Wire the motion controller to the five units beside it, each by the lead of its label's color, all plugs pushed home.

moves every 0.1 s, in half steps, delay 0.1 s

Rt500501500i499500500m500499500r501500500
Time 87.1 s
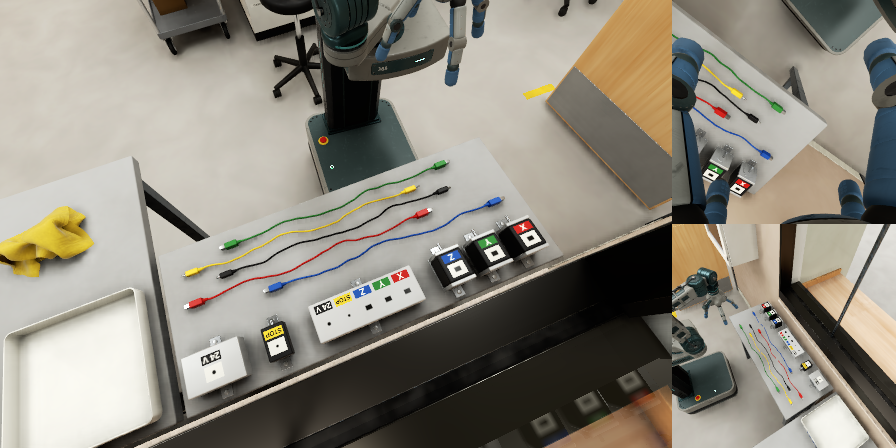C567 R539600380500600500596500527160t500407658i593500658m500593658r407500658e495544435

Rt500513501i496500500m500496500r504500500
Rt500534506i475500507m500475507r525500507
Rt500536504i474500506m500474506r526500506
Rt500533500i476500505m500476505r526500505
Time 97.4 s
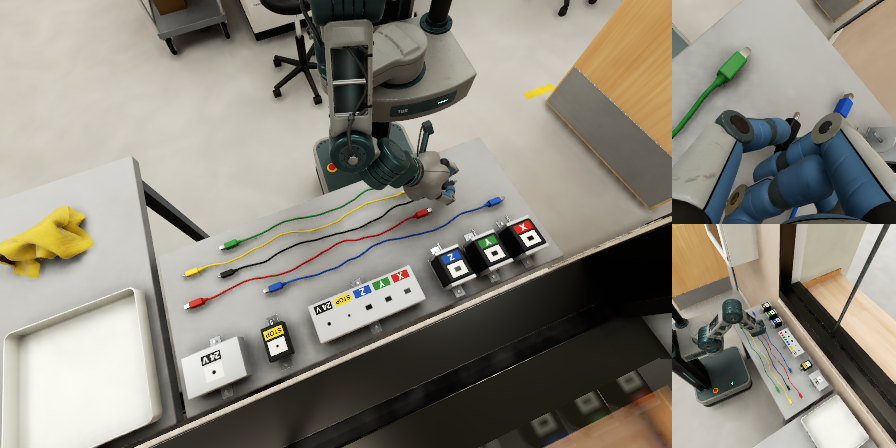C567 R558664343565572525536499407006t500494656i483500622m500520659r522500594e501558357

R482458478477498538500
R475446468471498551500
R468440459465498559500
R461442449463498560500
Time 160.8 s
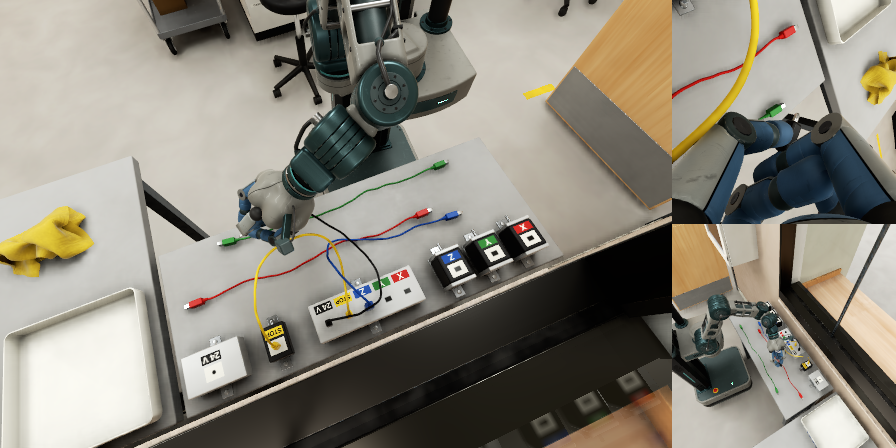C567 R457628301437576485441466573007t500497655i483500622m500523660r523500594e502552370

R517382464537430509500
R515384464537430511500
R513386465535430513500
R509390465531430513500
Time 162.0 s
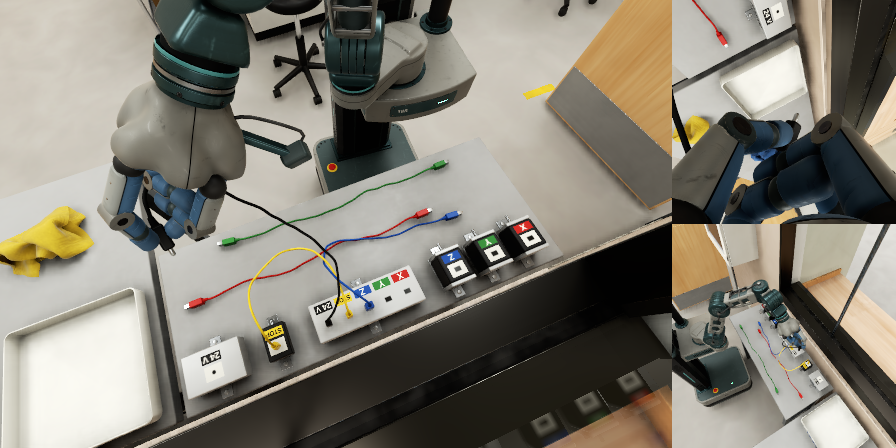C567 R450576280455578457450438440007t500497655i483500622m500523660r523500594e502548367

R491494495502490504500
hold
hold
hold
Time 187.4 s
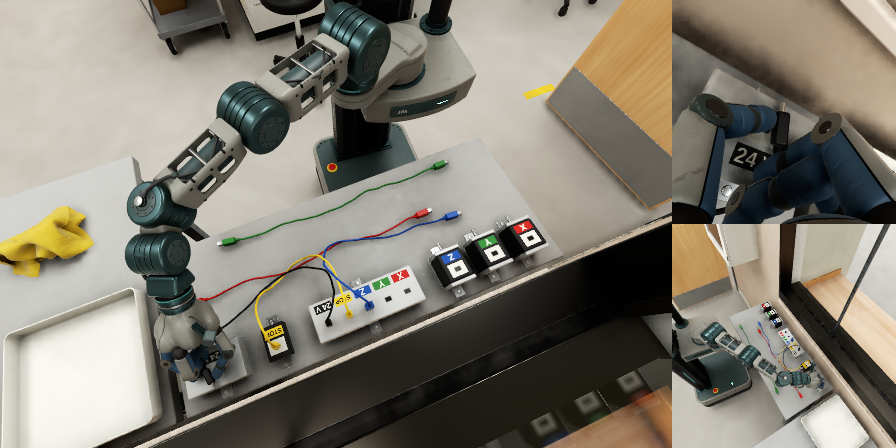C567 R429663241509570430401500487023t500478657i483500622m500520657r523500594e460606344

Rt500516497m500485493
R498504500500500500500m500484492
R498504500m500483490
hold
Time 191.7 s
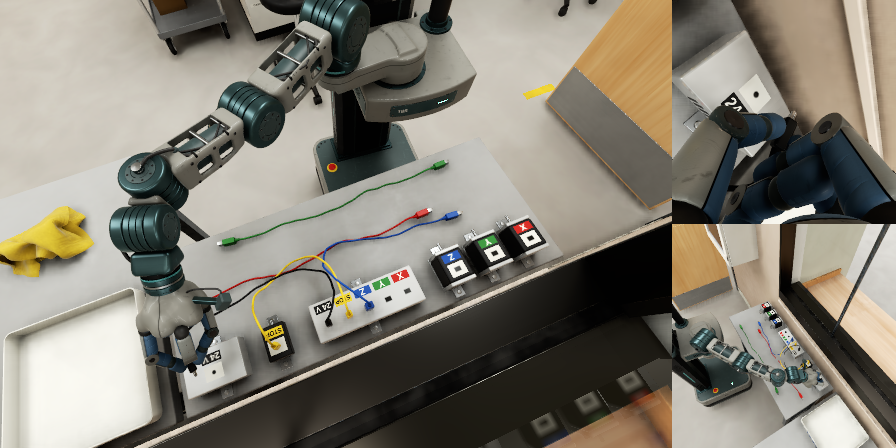C567 R426650248502571430423456453007t500489658i483500622m500515656r523500594e456614354

R493486529502450560500
R496486522504450562500e511470533
R498486516506450562500
R503482512506450562500
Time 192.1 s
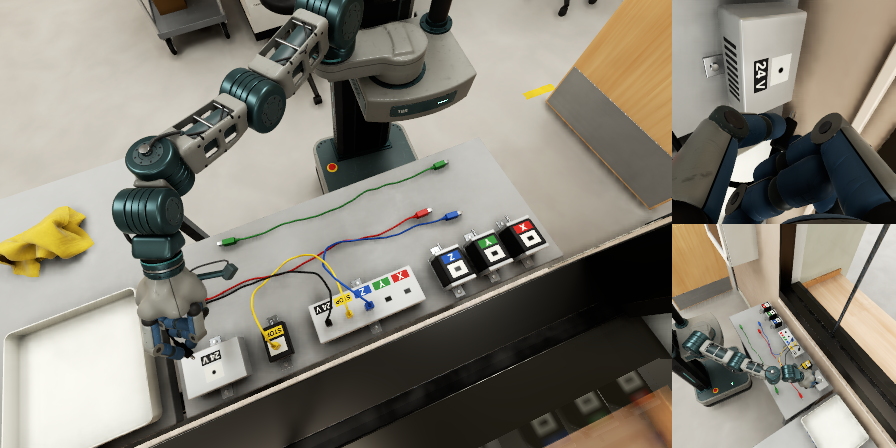C567 R425647254495572431476432431007t500489658i483500622m500515656r523500594e458609363

R503486506508452560500
R506488501510452559500
R506484501510450559500
R506484499512450559500
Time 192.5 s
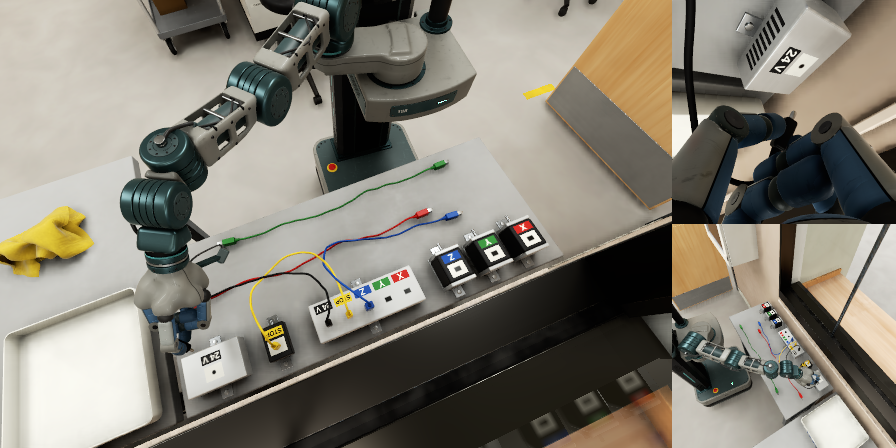C567 R425645255489572432524435428007t500489658i483500622m500515656r523500594e460611364

R504486500512452559500
R509492493511454557500
R513500487511458551500
R518514472512466541500
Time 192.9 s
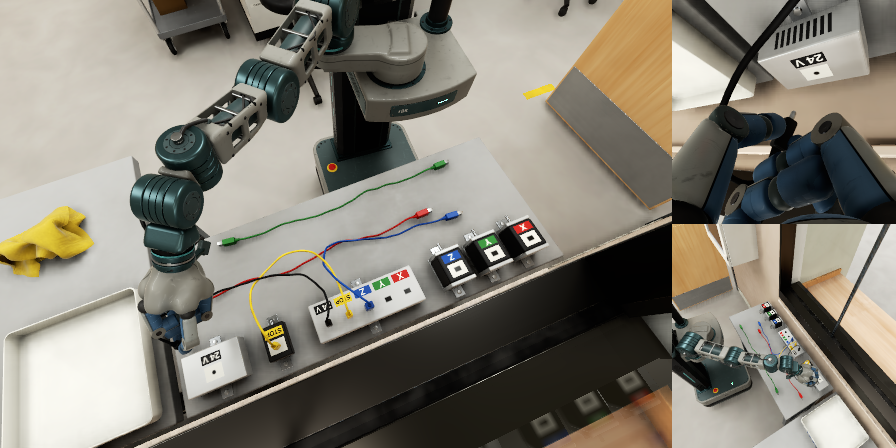C567 R426642255482572433571462441007t500489658i483500622m500515656r523500594e464610364

R521528464509474533500
R522540460506482524500
R519544462503490516500
R513542471503494508500
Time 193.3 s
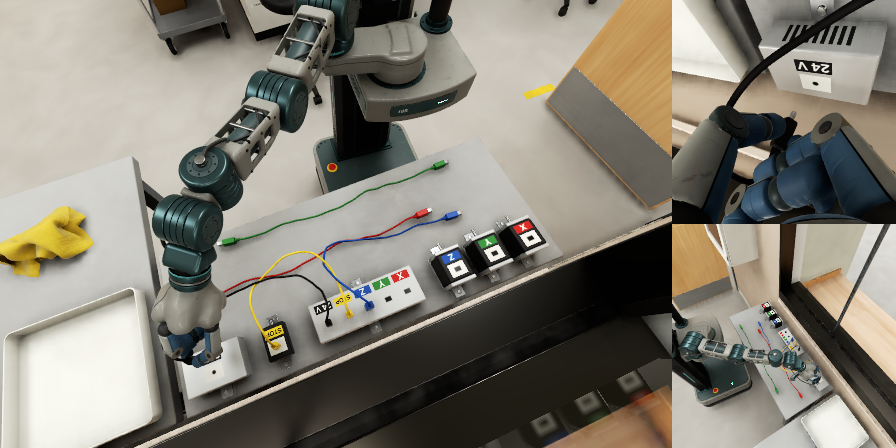C567 R430647248479571433588485456007t500489658i483500622m500515656r523500594e468613358

R510534479500496504500
R503522490
R504514496
hold
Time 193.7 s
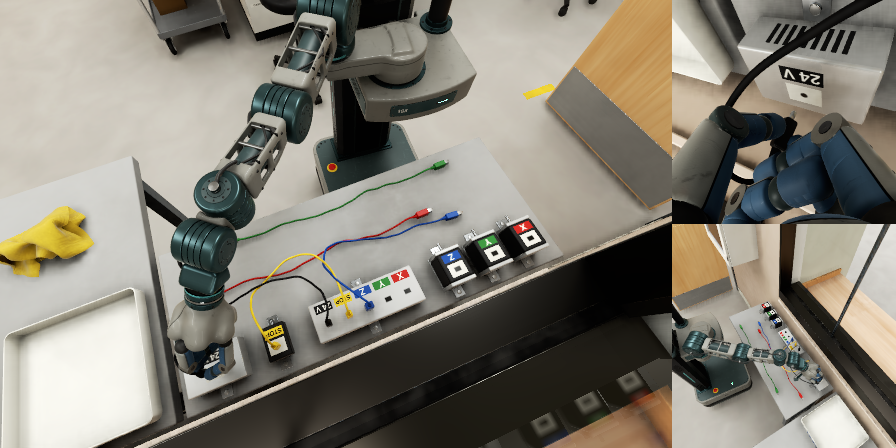C567 R432655243478571433590489458007t500489658i483500622m500515656r523500594e470615354

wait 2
R500500500
hold
R500506500
R500512500e500498502
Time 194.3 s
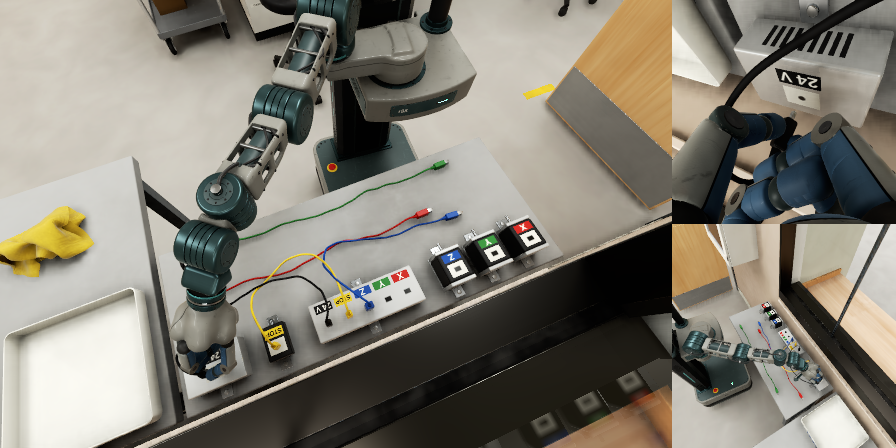C567 R432655243478571433590489458007t500489658i483500622m500515656r523500594e470616354

R500514502e501494506
R500512502498500500500e501494510
R502508502
Re500488502
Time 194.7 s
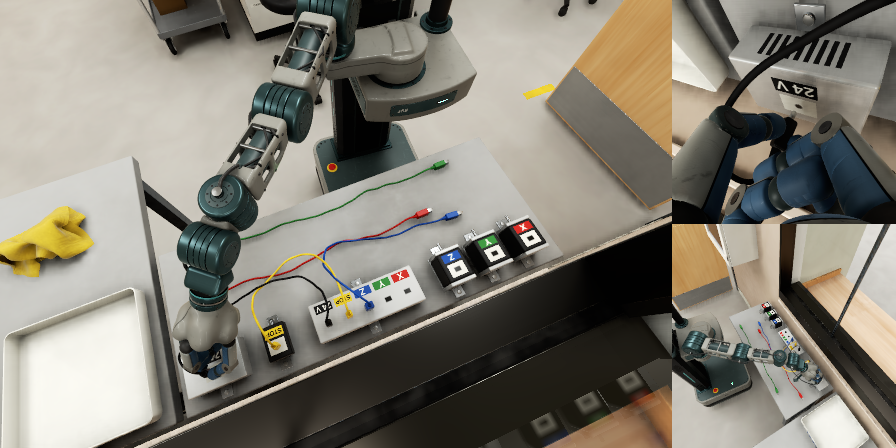C567 R432658243478571433590488458007t500489658i483500622m500515656r523500594e470615355

R500506500
R498506502e498486500
R500504500
hold
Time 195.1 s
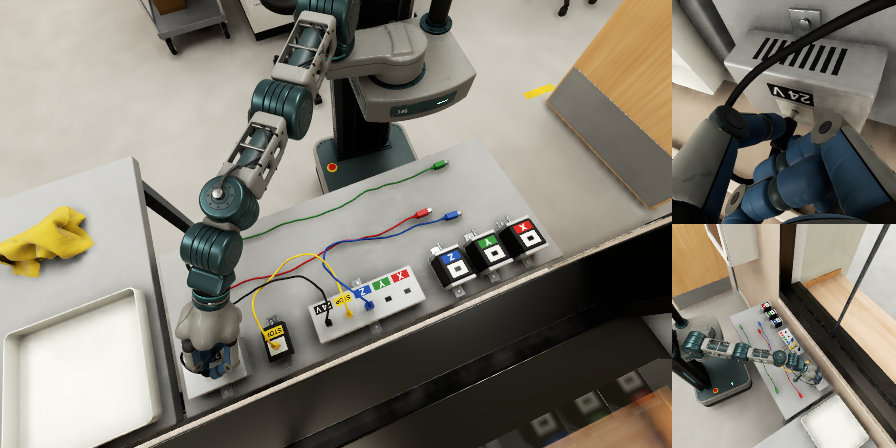C567 R432659243478570433590488458007t500489658i483500622m500515656r523500594e470613355

hold
R500506500
R500510498e500494500
R500514498e500490498
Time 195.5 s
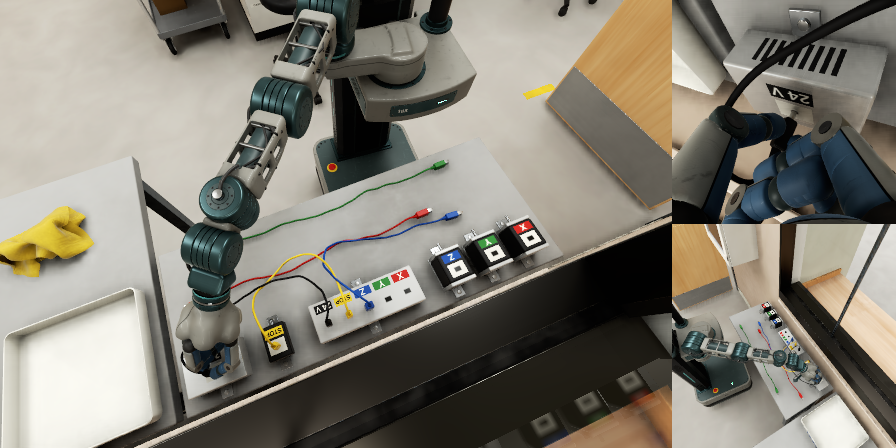C567 R432660243478570432590488458007t500489658i483500622m500515656r523500594e470612355

R500516498e500494496
R500518498e500502496
R500522498502498500500e497504494
R500524498
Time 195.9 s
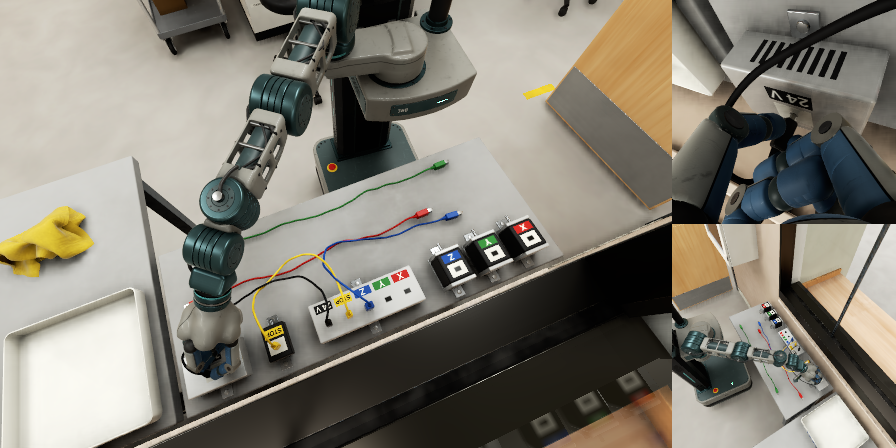C567 R432661243478570432590488458006t500489658i483500622m500515656r523500594e470611355

R502524498
R502528496
R502532496
hold
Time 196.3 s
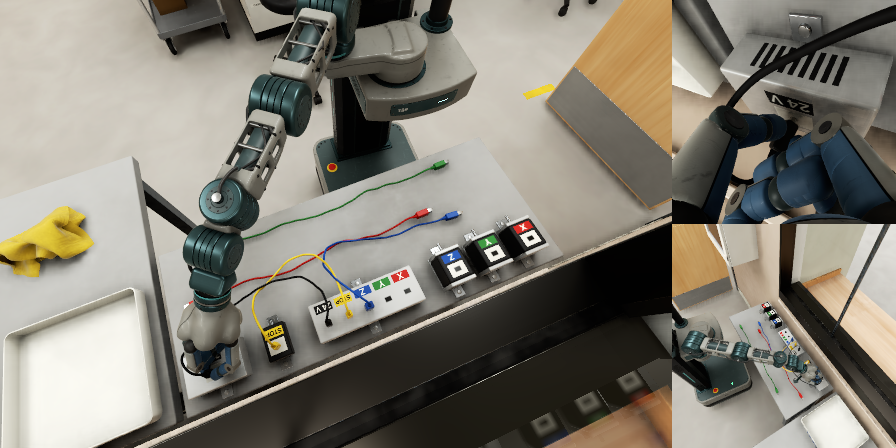C567 R432661243478569431591488459006t500490657i483500622m500515656r523500594e470612355

hold
R502524496
hold
hold
R502516498
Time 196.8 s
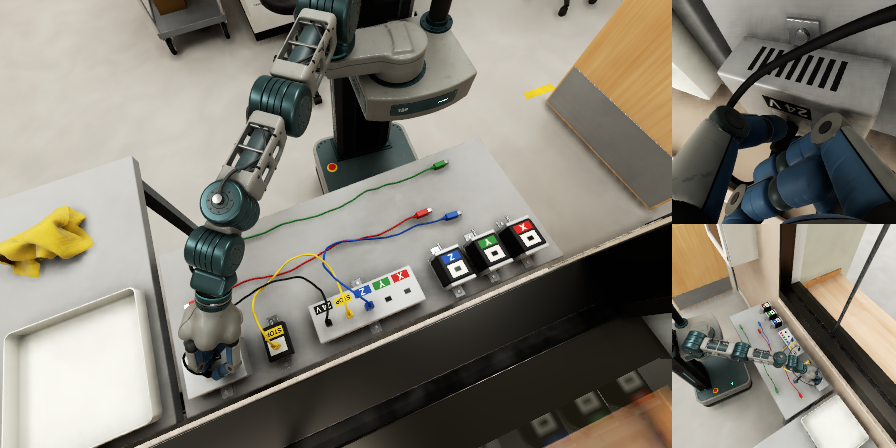C567 R432662243478569431591489459006t500491656i483500622m500516656r523500594e470612355

R500510498
R500506498
R500502498
hold
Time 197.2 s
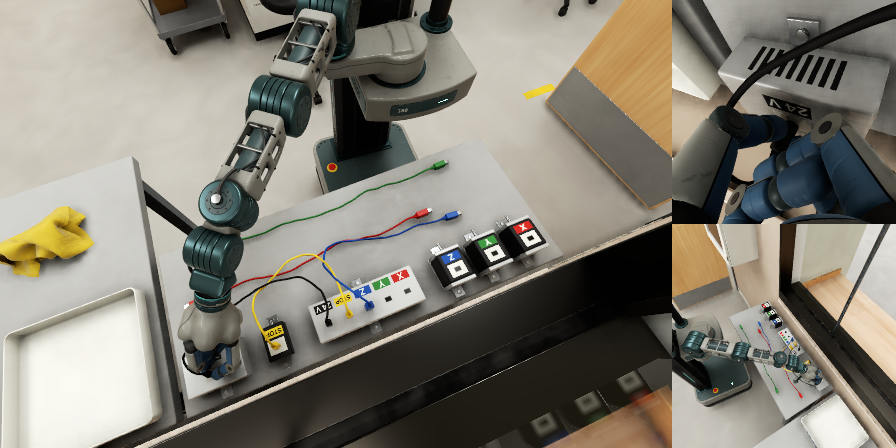C567 R432662243478570432591489459006t500490656i483500622m500516657r523500594e470611355

hold
Rt500489498m500508499
Rt500488498
Rt500488497m500508499
Rt500490500m500505501
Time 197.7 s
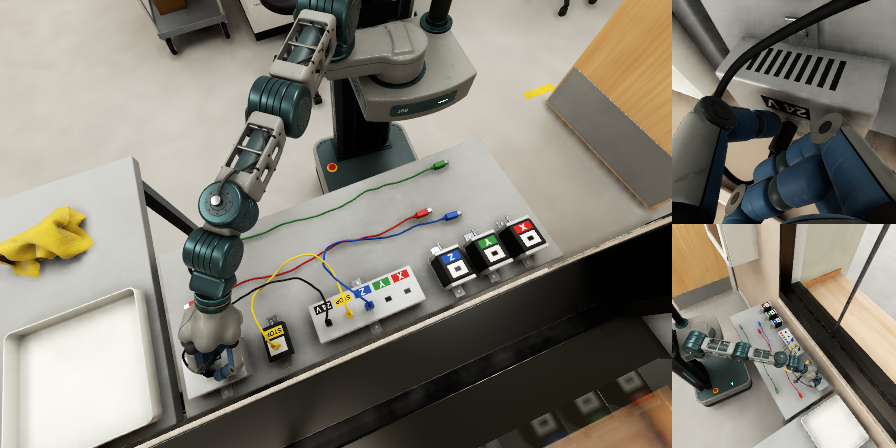C567 R432663242478571432591489459023t500480654i483500622m500522655r523500594e470611354

Rt500497502m500499501
Rt500500504m500497502
Rt500502503
Rm500498501
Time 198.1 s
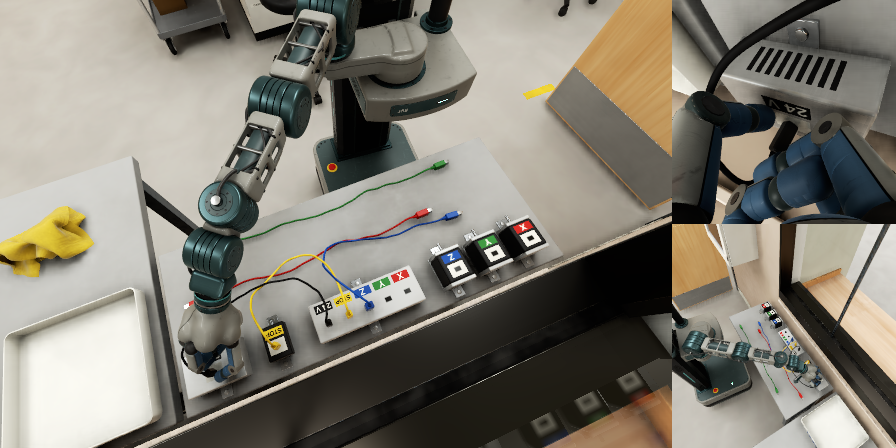C567 R432663243478570432591489459026t500477657i483500622m500522657r523500594e470611354

hold
Rm500499500
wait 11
Re502372474
Re510296439
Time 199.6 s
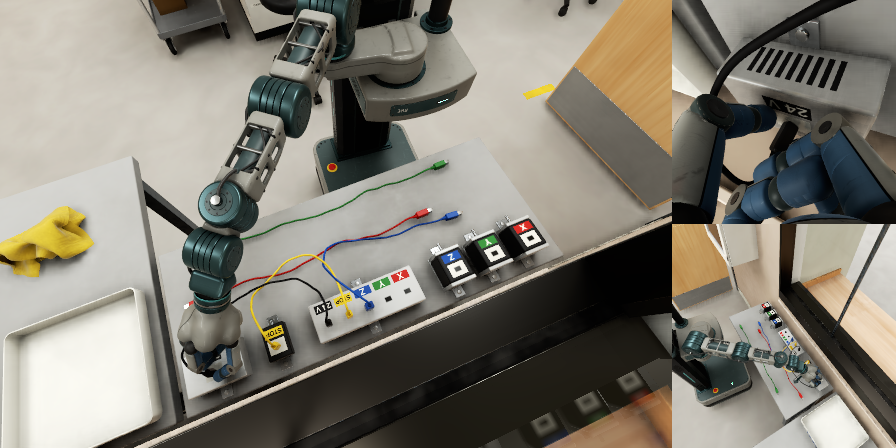C567 R432663242478570432591489459023t500478657i483500622m500520657r523500594e470611355

Re517332444
Re520396460
Re518446474
Ri493500485e512476479
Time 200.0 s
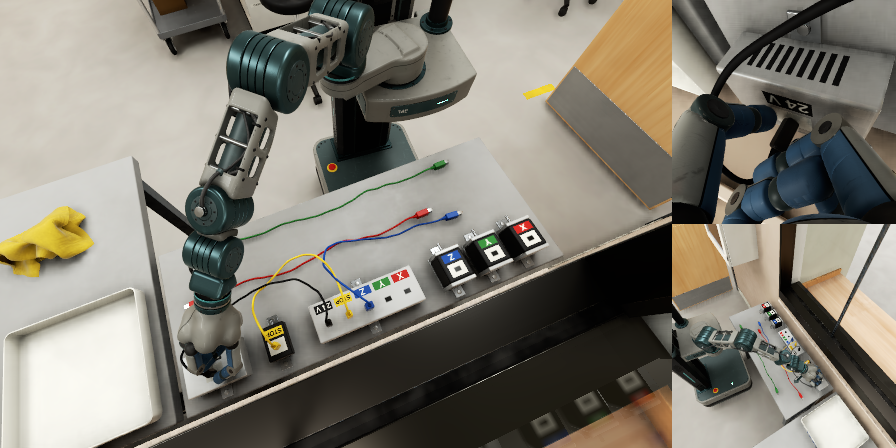C567 R432662242478570432591489460023t500478657i483500622m500520657r523500594e472584345

Re512484481
Re512488483
Re515490485
hold
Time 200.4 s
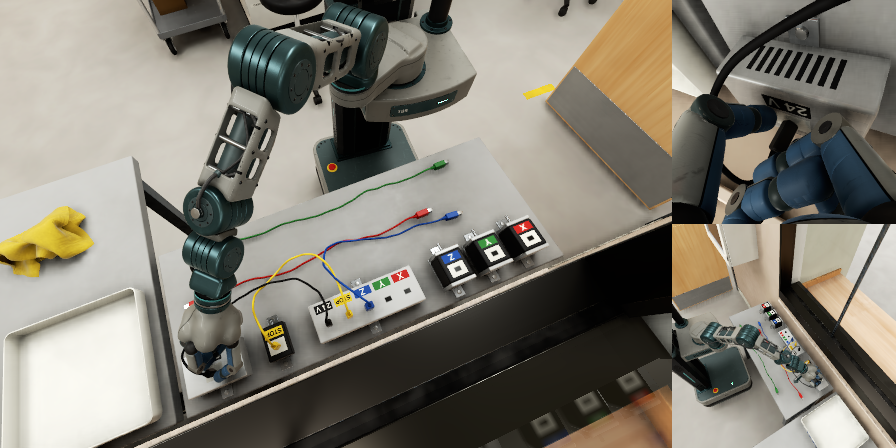C567 R432662243478570432591489459023t500478657i483500622m500520657r523500594e475579341

R502498502e513494493
R503492506
R509482511
R510472519500502500500
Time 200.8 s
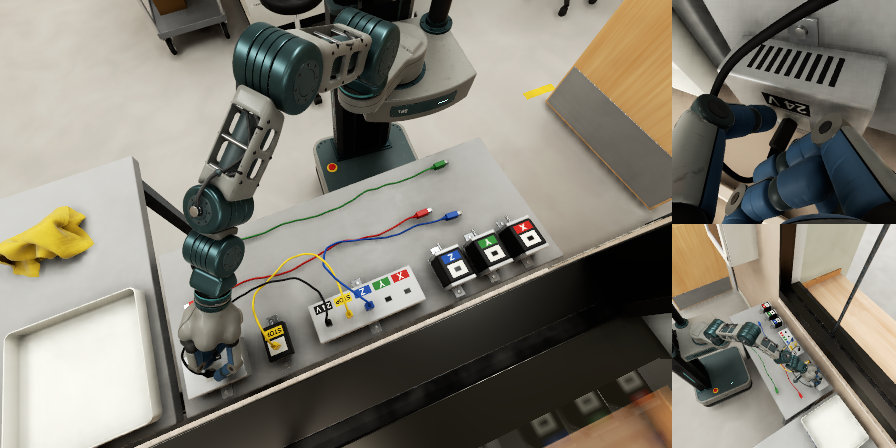C567 R433662243478570432591489459023t500478657i483500622m500520657r523500593e477578340

R511456529500508496500
R513444535499514488500
R510434539496526480500
R504428540493540472500
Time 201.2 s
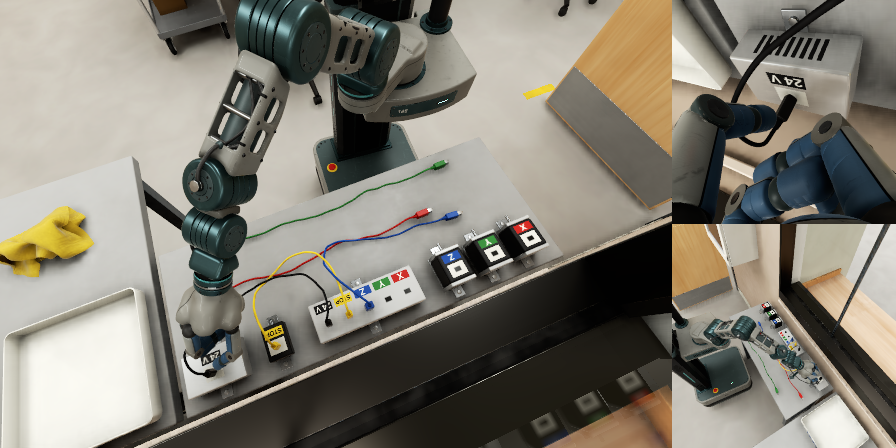C567 R435650251476571433584481450023t500478657i483500622m500520657r523500593e482566347

R504424540491552463500
R502422540490560459500
R500420540488564457500
R500422540486566457500
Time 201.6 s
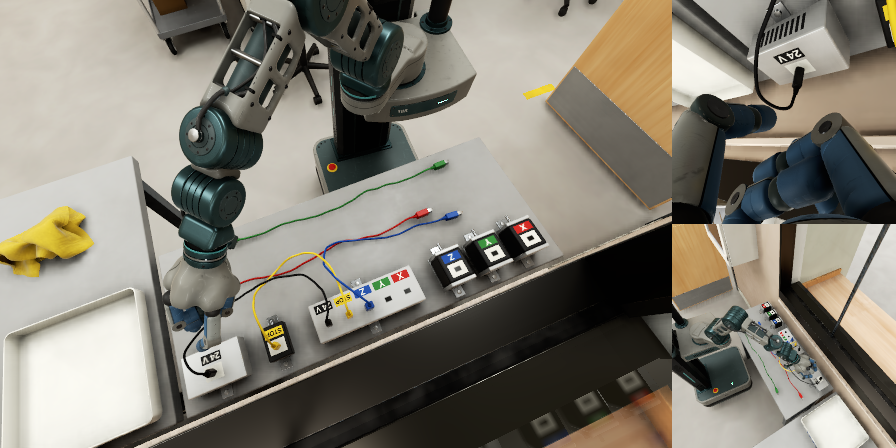C567 R435636258471573438555460427023t500478657i483500622m500520657r523500593e488558353

R500432540482566459500
R500446542482568459500
R502464542480568462500
R502480542481568464500
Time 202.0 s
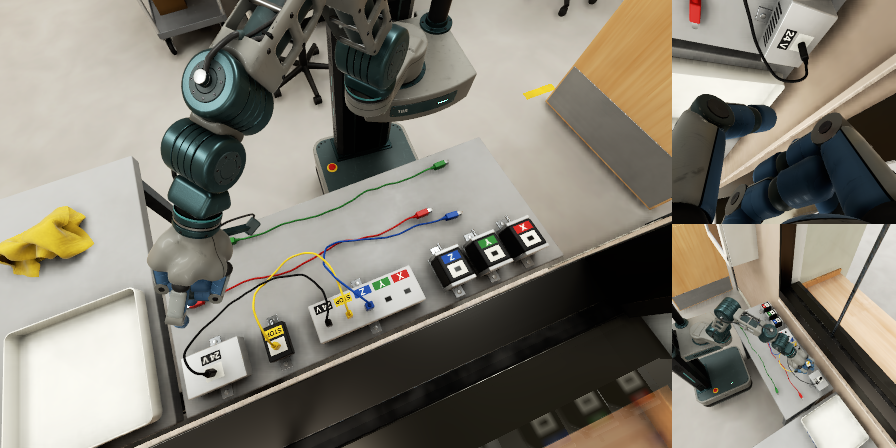C567 R435622267464575444502441420023t500478657i483500622m500520657r523500593e496551360

R504494542479568466500
R504502542477568466500
R504506544475568468500
R504506544473568468500
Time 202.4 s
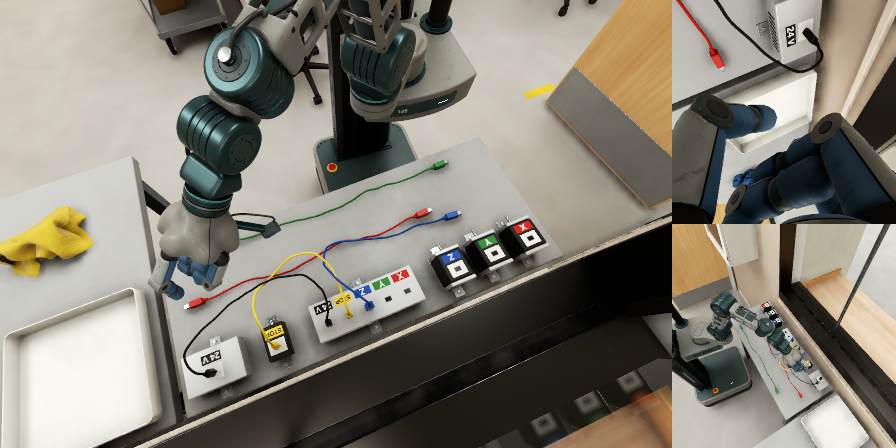C567 R436622278456576452445435447023t500478657i483500622m500520657r523500593e504547364

R504506544471568471500
R504506544471568473500
R504508544470568475500
R504508542468568475500
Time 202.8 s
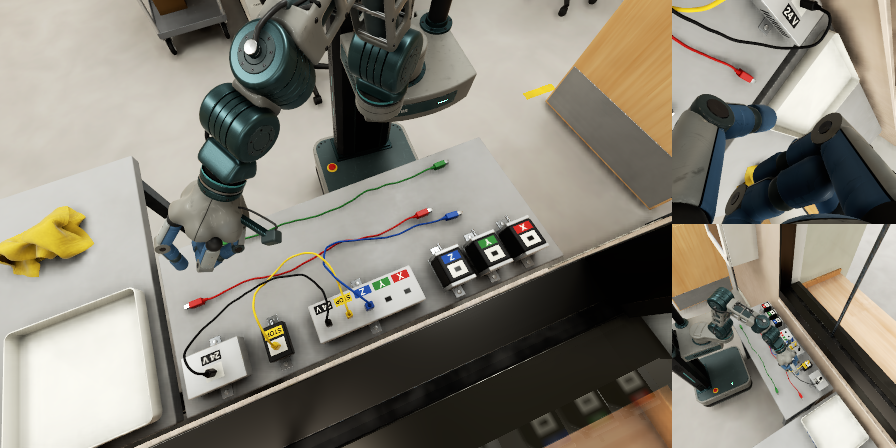C567 R436623287450576458418443496023t500478657i483500622m500520657r523500593e510546367

R504508542466568477500
R504506544466566477500
R506514544464564479500
R504526544464562483500
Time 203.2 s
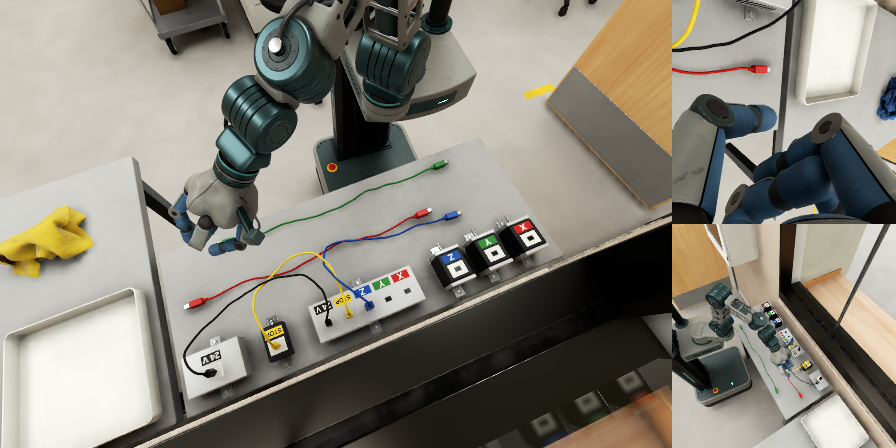C567 R437625297444575465421463549023t500478657i483500622m500520657r523500593e515545369

R504546542468556485500
R504566542471550487500
R502588544473544490500
R502602542475538492500
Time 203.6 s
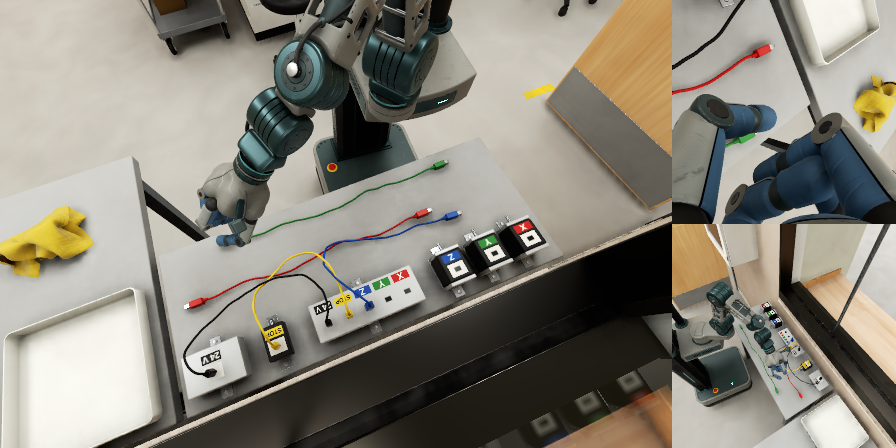C567 R438635305439573470440482578023t500478657i483500622m500520657r523500593e516545367

R502606538479532494500
R501600532483526494500
R502584524487520495500
R501566516492514497500
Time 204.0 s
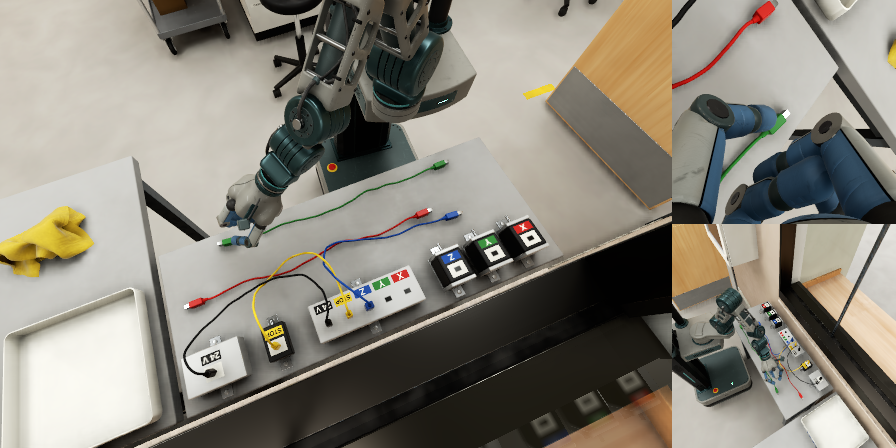C567 R438659313436572474460498592023t500478657i483500622m500520657r523500593e508552355

R503542508
R500524504498502500500
R500510502
hold
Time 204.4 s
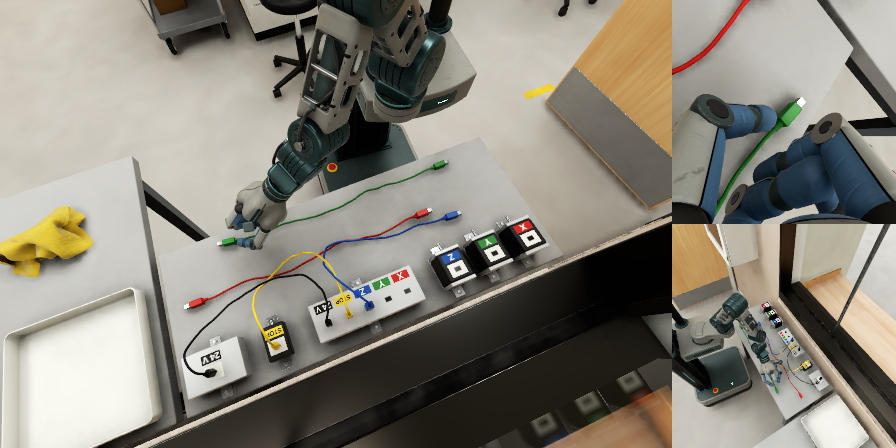C567 R438665314436572474463500593023t500478657i483500622m500520657r523500593e506555352

hold
R492506499500506500500
R482514498500514500500
R473520494500516500500
